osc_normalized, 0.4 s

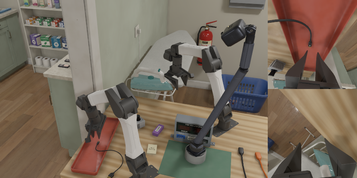R 397 -298 117, 0 -3 -100, -6 100 -3, 75. L 394 328 41, 19 -27 -95, 81 59 0, 30. Camera -627 822 993, 69 -51 -51, -60 -80 -2

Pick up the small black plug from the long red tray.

[0.000, 0.000, 0.000, 0.000, 0.000, 0.000, -1.00, -0.027, -0.007, -0.030, -0.005, -0.010, 0.027, 0.28]
